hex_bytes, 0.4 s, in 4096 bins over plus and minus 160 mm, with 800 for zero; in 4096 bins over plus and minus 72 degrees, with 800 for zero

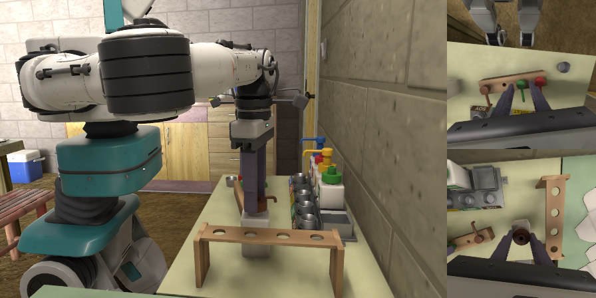R 55 248 601, 0 100 0, -38 0 -93, 46. L 52 272 858, -4 100 0, -7 0 100, 42. Base. Camera 359, -1 23 97, 100 3 0

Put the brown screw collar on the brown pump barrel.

8007F97F4800802DA4B4F800800800800800800AC7800800800
